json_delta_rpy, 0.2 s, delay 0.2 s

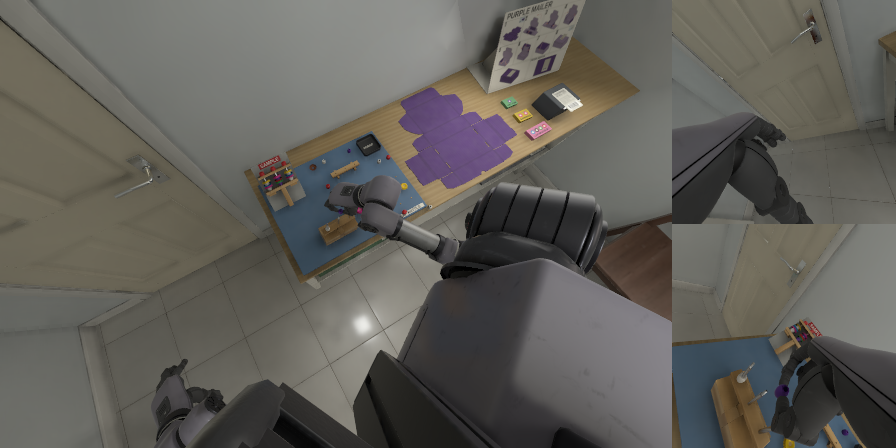R 322 -297 986, 0 0 -100, 100 8 0, 5, tips 16 31 108, 22 57 110, 5 44 66, -12 41 59, -27 39 54. L 390 290 1015, 0 0 -100, -100 0 0, 96, tips 15 12 123, 26 -105 124, 5 -106 125, -16 -106 122, -40 -102 103. Base. Camera 187 -45 1710, 16 -27 -95, -86 -51 0

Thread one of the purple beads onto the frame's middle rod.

{"right": {"position": {"x": -0.9, "y": 7.6, "z": -1.9}, "grip": 0.00}}
